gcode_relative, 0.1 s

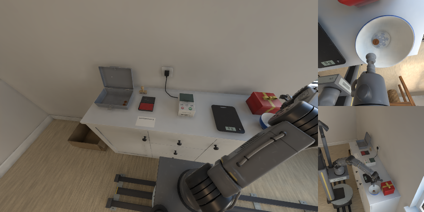R 449 -460 92, 0 1 -100, 0 -100 -1, 40. Base. Head 8 50. Camera 16 162 628, 64 9 -77, 14 -99 0

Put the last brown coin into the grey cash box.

G91 G1 X-0.8 Y-4.5 Z-2.1
